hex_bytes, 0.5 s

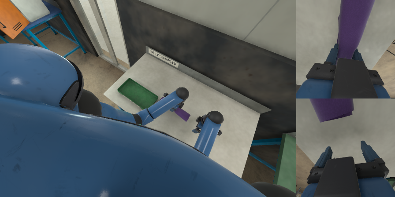R 361 790 154, 0 100 0, 62 0 78, 94. L 194 764 287, 0 100 0, -62 0 -79, 46. Base. Camera 861, 0 90 43, 100 0 0

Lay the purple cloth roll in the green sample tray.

800800800800800800000397A866AA800800800931800800800
